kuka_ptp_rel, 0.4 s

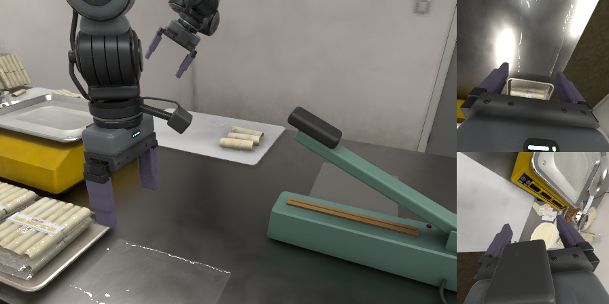R joints 6 23 -53 129 -61 -104 30, 311 -60 220, 57 -5 -82, 82 -7 57, 94. L joints 74 58 -105 68 -60 3 58, 482 512 144, 0 0 -100, 68 73 0, 94. Torso joints 670. Base. Camera 502 974 433, -32 -84 -43, -94 35 1

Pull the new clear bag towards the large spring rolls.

R: PTP_REL {A1 -0.11, A2 -0.09, A3 0.11, A4 0.03, A5 -0.14, A6 -0.07, A7 0.00}
L: PTP_REL {A1 -0.17, A2 0.00, A3 0.41, A4 -0.03, A5 -0.22, A6 -0.14, A7 -0.10}
SET_torso({t1 -35.5})
